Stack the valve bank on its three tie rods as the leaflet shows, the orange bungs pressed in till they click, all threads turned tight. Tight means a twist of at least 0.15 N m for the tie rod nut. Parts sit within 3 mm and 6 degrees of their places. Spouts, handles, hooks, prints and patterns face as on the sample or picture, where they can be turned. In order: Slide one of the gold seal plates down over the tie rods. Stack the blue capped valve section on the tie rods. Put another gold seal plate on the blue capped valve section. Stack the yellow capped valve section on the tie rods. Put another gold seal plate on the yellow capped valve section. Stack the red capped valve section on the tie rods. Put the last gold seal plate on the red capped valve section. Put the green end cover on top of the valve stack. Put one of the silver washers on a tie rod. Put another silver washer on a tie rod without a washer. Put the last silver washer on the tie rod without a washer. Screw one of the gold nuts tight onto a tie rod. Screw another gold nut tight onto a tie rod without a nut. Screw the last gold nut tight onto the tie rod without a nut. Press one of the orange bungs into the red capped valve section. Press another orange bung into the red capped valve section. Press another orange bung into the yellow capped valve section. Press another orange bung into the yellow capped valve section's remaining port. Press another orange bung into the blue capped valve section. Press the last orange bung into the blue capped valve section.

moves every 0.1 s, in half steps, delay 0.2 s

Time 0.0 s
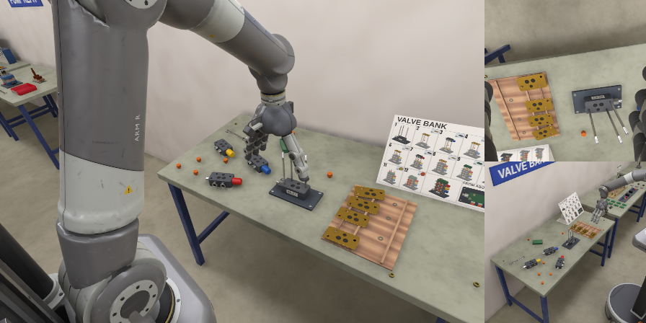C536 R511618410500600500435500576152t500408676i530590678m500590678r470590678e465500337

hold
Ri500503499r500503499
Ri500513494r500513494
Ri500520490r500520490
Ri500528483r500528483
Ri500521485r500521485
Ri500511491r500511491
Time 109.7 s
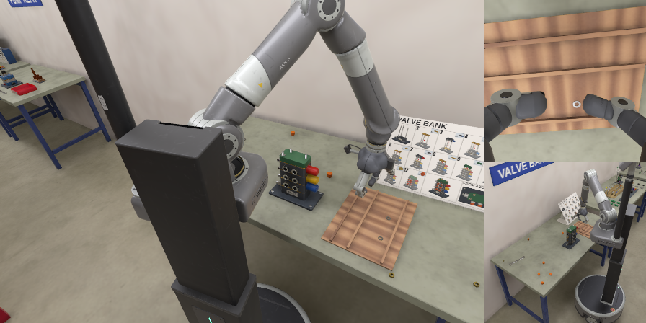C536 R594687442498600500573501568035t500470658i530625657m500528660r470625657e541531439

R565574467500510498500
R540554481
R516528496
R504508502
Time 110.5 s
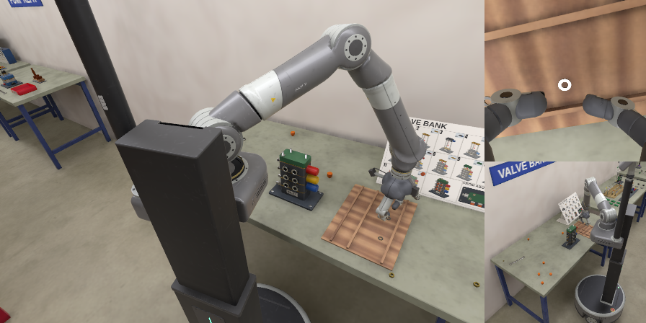C536 R612706433499600500579501561035t500470658i530625657m500528660r470625657e557554434

R500542502
R500542502502500498500m500495500
R500526502t500503500m500495500
R498510500t500503500m500495500
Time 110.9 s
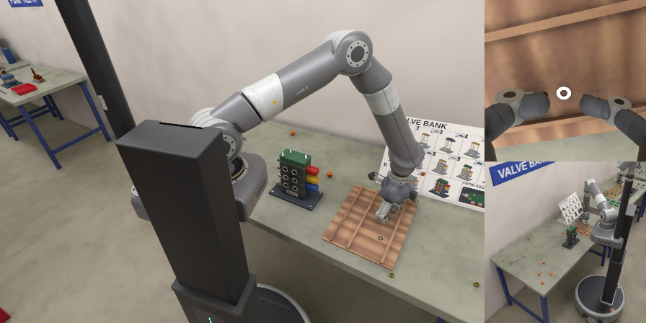C536 R612712433499600500579501561027t500473658i530625657m500524660r470625657e559558434

R498502500t500503500m500495500
Rt500503500m500495500
Rt500503500m500495500
Rt500504500m500495500
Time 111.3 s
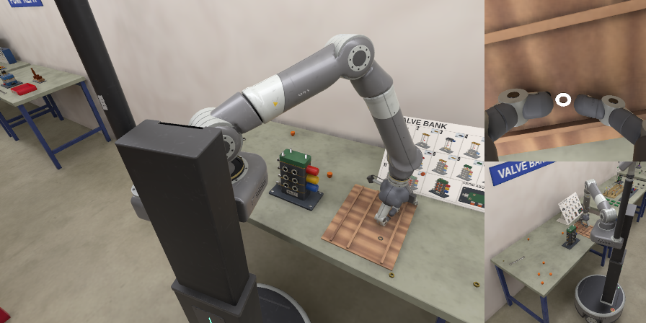C536 R612714433500600500579499561019t500476658i530625657m500518660r470625657e560560434

Rt500504500m500495500
Rt500504500m500495500
Rt500504500m500495500
Rt500499500m500500501
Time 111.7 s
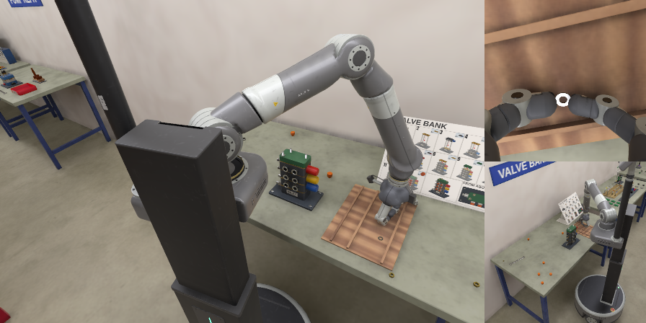C536 R612714433500600500579499561009t500480658i530625657m500512660r470625657e560560434

Rt500501499i500498502m500497498r500498501
R500502500t500503498i500493506m500495496r500494505
R500494500t500504498i500493506m500493496r500493506
R500484500i500492506r500492506
R498470502t500506498i500492506m500492497r500492506
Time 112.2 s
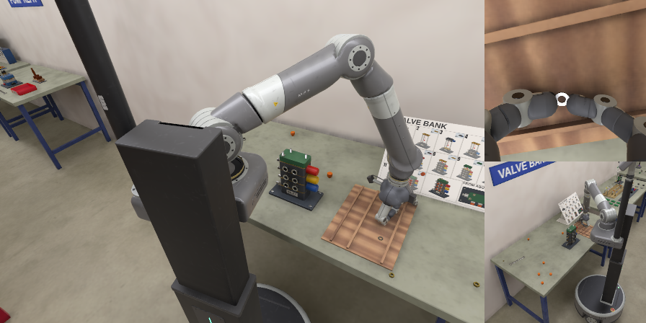C536 R612714433500600501579499561008t500480658i530623659m500511660r470622659e560560433

R492458504i500492506r500492506
R476438516500498500500i500492505m500492496r500492505
R454422529498494502500i500492505r500492505
R437416541498488502500t500505497i500492505r500492505
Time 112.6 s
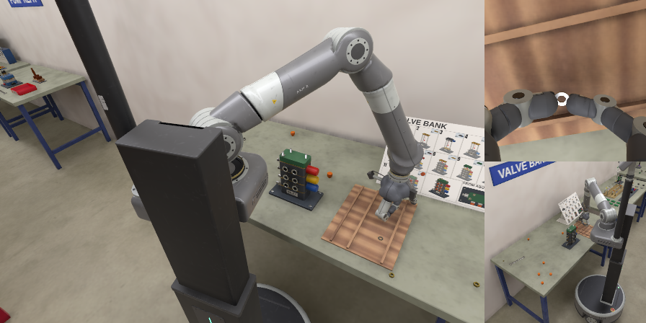C536 R611708434501600501579499561007t500481658i530613666m500511660r470613666e558555434

R425418547500484500500i500492505r500492505e434416529
R421422549500484500500i500492504r500492504e428420527
R419426551498482502500
R417428553498482502500i500496502r500496502
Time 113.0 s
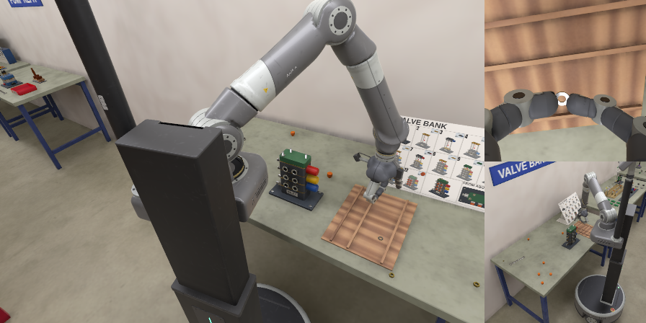C536 R598690442501600501574499567007t500481658i530603672m500511661r470603673e546537438

R417430553500482502500i500496502r500497501
R415434553500482502500
R415436555500482502500
R413438556498482502500
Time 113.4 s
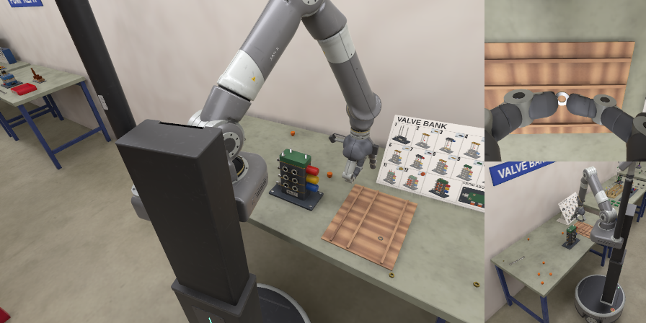C536 R580674454501600501564499577007t500481658i530597676m500511661r470597676e528521442

R411440558498484502500
R409444560500484502500
R409448558500482502500
R407456560500482502500
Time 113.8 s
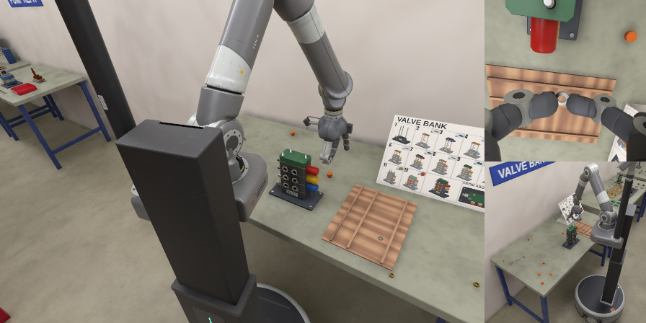C536 R561660466501600500553499585007t500481658i530595677m500511661r470595676e510509442

R407466562500484502500
R415486555498488502500
R431508545498492502500
R458524527
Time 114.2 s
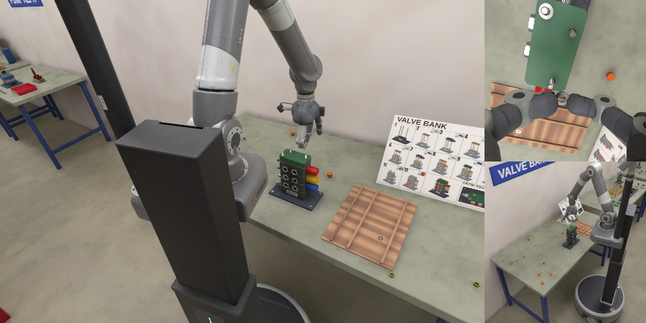C536 R540650479501600501542499591007t500481658i530595677m500511661r470595676e495503439

R484528510
R496518502502500500500
hold
hold
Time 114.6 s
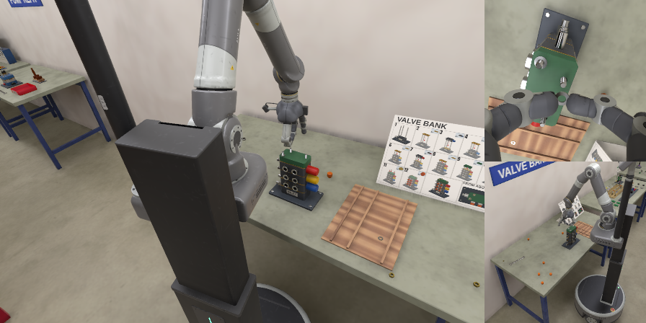C536 R530654486500600499538500592007t500481658i530595677m500511661r470595676e492504443

hold
R502516500
R502532502
R500530502
